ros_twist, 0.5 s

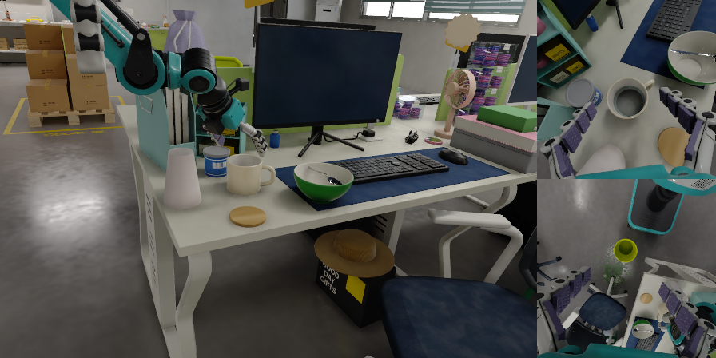R 431 -199 360, 0 0 -100, 0 100 0, 116. L 755 130 121, 53 37 -77, 57 -82 0, 110. Camera 420 -658 420, 43 81 -41, 90 -44 7

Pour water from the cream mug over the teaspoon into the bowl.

right_twist: {linear: {x: 0.000, y: 0.000, z: 0.000}, angular: {x: 0.00, y: 0.00, z: 0.00}}
right_gripper: {position: 0.116}
left_twist: {linear: {x: 0.019, y: 0.015, z: -0.052}, angular: {x: 0.00, y: 0.00, z: 0.00}}
left_gripper: {position: 0.110}
